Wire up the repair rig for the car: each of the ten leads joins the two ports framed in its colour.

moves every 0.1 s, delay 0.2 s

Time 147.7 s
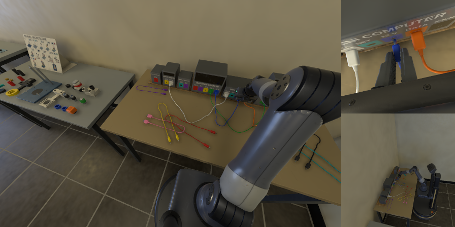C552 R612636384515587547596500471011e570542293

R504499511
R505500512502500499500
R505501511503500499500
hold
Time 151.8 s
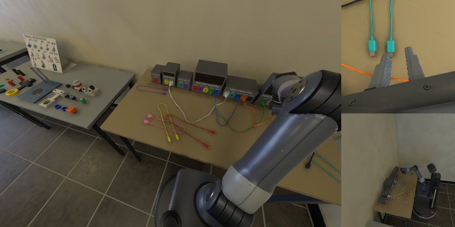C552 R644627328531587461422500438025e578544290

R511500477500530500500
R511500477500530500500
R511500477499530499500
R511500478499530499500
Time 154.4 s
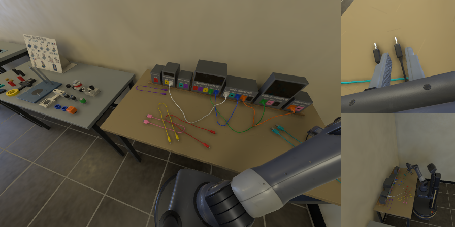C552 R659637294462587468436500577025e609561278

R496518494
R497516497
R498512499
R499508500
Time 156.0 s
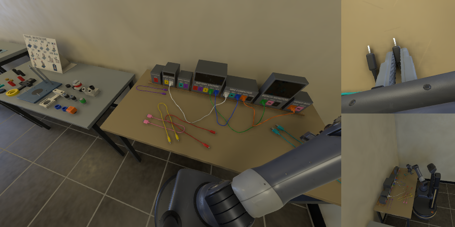C552 R657647292461586469437500578011e611562278

R500480500
R500477499
R499484499
hold
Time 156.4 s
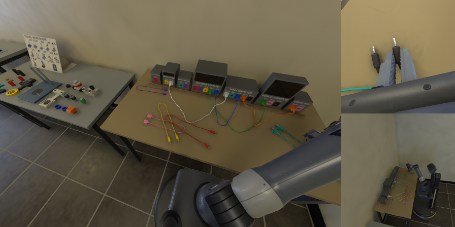C552 R658638292461587469437500578011e609560277

hold
hold
hold
R502493501500496500500
R505485502500491500500
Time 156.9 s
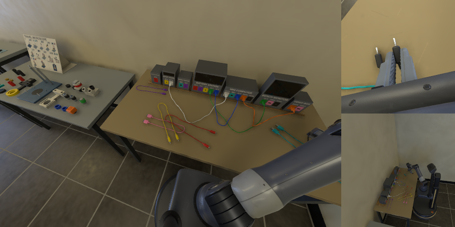C552 R657638292461586468437500578011e609559277

R508478503500485500500
R510474504499479501500
R512470505499474501500
R513469505499471501500
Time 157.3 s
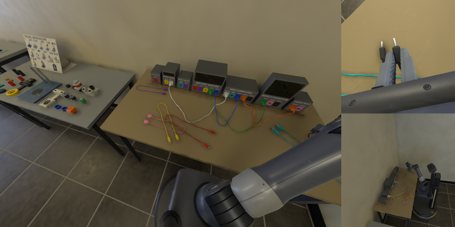C552 R661630293468586460422500563011e607559279

R513468504499469500500
R513467505499469500500
R513467505499469500500
R514467505499469500500
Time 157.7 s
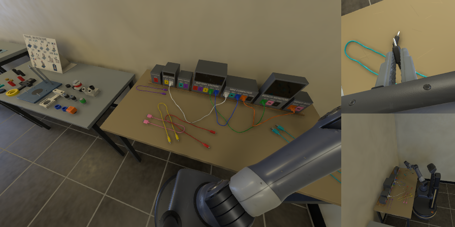C552 R667614296491585448401500516011e602556282

R513468505498470500500
R512467506498469500500
R512467506499469500500
R512467506499470500500
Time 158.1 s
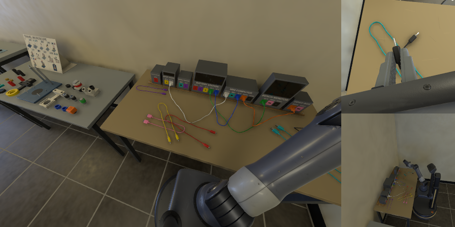C552 R673600298516584448405500470011e595550281

R512466506498470499500
R512464506498469498500
R512459506496470496500
R512454506494472493500
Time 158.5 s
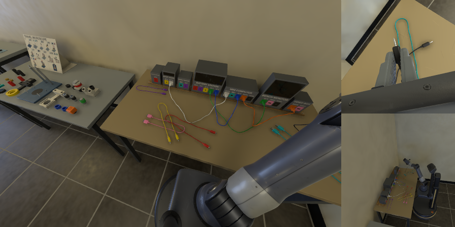C552 R678587301537582457424500435011e588543277

R512449506493472489500
R512446505492473486500
R510445504493474485500
R508444503495474485500
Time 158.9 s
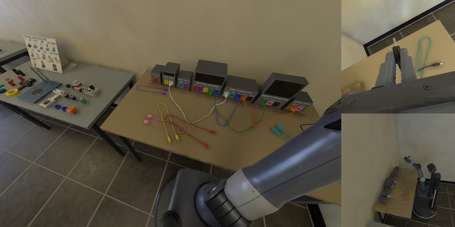C552 R684566303564571470457500410011e579536272

R507442502497474484500
R506443502498475483500
R505442503500475482500
R504442503502476481500
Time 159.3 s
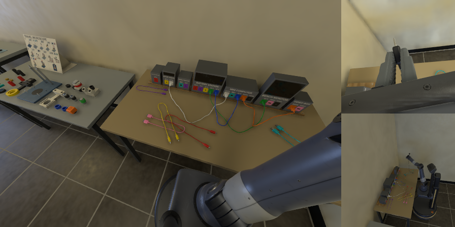C552 R687541305586551496495500400011e568531262

R504438502503480478500
R504434501505485475500
R503432500507489472500
R503434499508492472500
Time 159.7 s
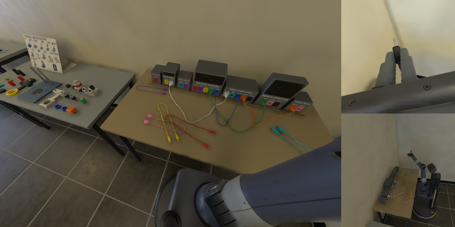C552 R689514306595520525525500403011e562528256

R502438499509493474500
R502447499508494479500
R501461499506496485500
R501475500504498491500
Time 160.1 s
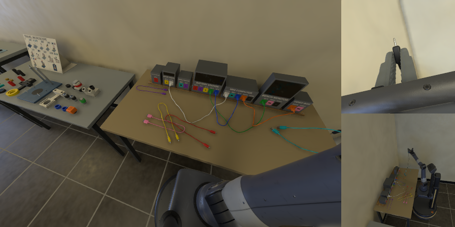C552 R690485305591478535536500407011e563528255

R500486500
hold
hold
hold
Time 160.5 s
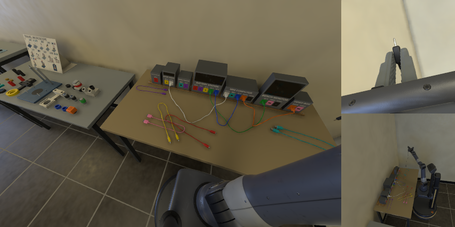C552 R690480305589473535537500407011e565529255

hold
hold
R500501500
hold
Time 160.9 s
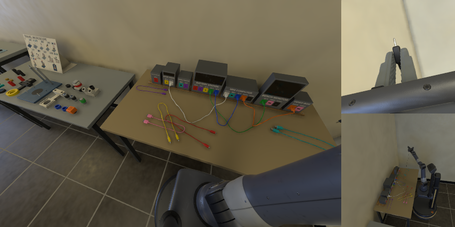C552 R690480305589473535537500407011e565529255

hold
hold
hold
hold
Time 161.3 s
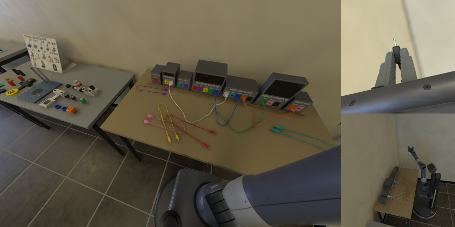C552 R690481305589473535537500407011e565529255

hold
hold
hold
hold
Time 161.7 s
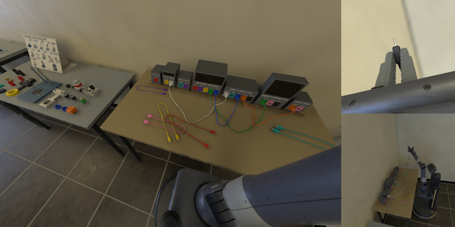C552 R690481305589473535537500407011e565529255

hold
hold
hold
hold
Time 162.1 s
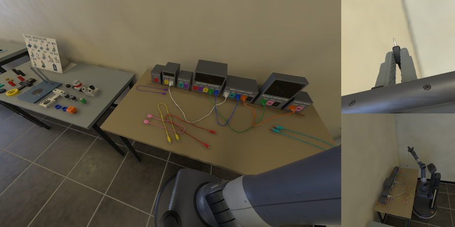C552 R690481305589473535537500407011e565529255

hold
hold
hold
hold
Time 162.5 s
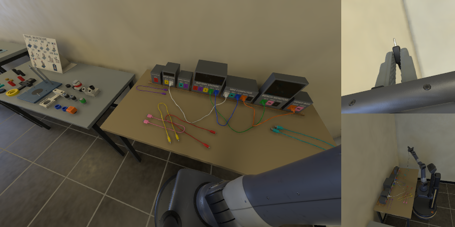C552 R690481305589473535537500407011e565529255

hold
hold
hold
hold
